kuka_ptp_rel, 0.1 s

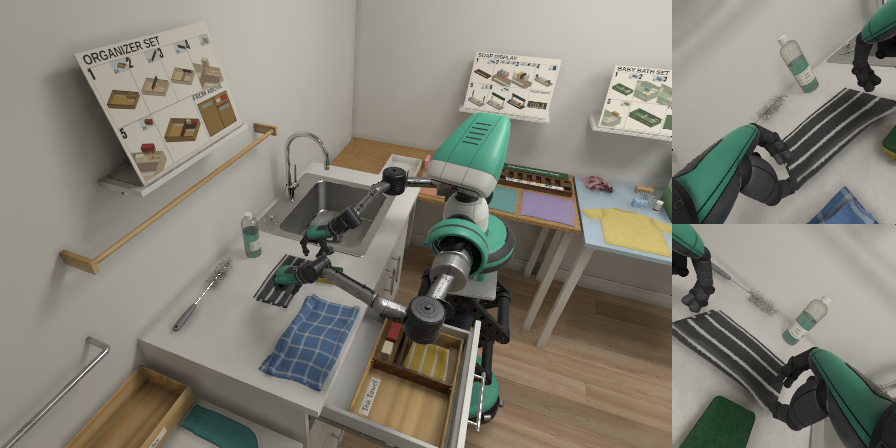R joints 97 -7 -87 75 42 -81 80, 542 201 209, 17 4 -98, 98 11 17, 26, tips 15 27 124, 24 67 126, 6 68 126, -10 40 66, -21 40 59. L joints 77 88 -67 105 84 -47 12, 542 402 213, 15 -7 -99, -98 14 -16, 25, tips 15 -27 124, 24 -67 125, 6 -67 125, -10 -40 66, -21 -39 60. Torso joints 228. Base. Camera 73 1216 1164, 28 -76 -59, -93 -36 1

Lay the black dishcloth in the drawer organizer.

R: PTP_REL {A1 0.30, A2 0.54, A3 0.57, A4 0.50, A5 0.97, A6 0.51, A7 -2.06}
R: GRIP(30.3)
R: SET_thumb({thumb_x 0.0, thumb_y -1.4, thumb_z 0.0})
R: SET_index({index_x 0.0, index_y 1.8, index_z 0.0})
R: SET_middle({middle_x 0.0, middle_y 1.1, middle_z 0.0})
L: PTP_REL {A1 0.32, A2 0.18, A3 0.39, A4 0.72, A5 -0.97, A6 -0.75, A7 1.30}
L: GRIP(27.1)
L: SET_thumb({thumb_x 0.0, thumb_y 1.1, thumb_z 0.0})
